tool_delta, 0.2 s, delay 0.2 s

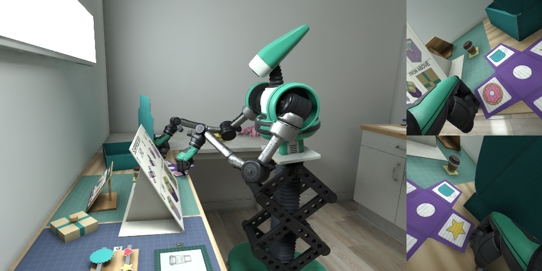R -227 433 1452, 5 100 4, -85 6 -52, 0, tips 21 44 80, 16 53 126, 6 44 74, -10 40 66, -22 38 59. L -84 441 1225, 5 100 3, 85 -6 52, 0, tips 21 -44 81, 18 -45 123, 6 -44 74, -10 -40 66, -22 -38 60. Base. Camera 454, 0 20 98, 100 -2 0

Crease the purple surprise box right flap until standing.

R510498472500508499500t500501500i500499500m500500500r500500500l500500501 L502500502500500500500t500500500i499494502m500500500r500500500l500500500 B500500500
